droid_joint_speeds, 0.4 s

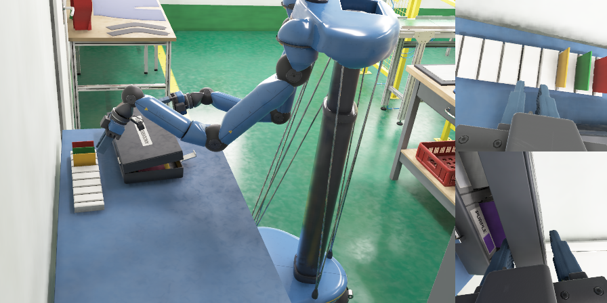R joints 3 -3 105 51 -37 -141, 611 -138 101, 88 42 -21, 19 9 98, 52. L joints 3 34 86 -9 -91 16, 708 282 135, 46 18 -87, 37 -93 0, 20. Torso joints 621. Base. Camera 138 1868 1102, 7 -86 -50, -99 -12 8

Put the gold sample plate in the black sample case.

[0.00, 0.00, 0.00, 0.00, 0.00, 0.00, 0.45, -0.22, 0.21, -0.57, -0.14, 0.31, 0.32, 0.79, 0.000, 0.000, 0.000, 0.000]
